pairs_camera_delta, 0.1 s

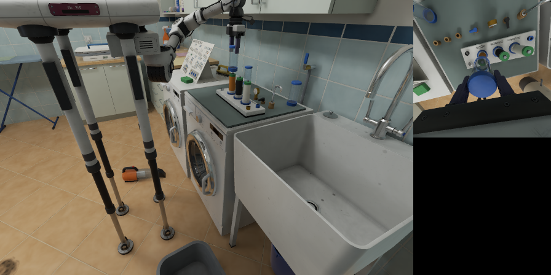R 148 -470 1066, 0 84 54, 36 50 -79, 52. Base. Camera 1307, -1 -85 -53

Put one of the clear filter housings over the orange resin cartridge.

position x=+0 y=+4 z=+1 rotation rx=-0.5 ry=+0.1 rz=-0.1 grip=-10 | base forward=+0 left=+0 turn_left=+0.0
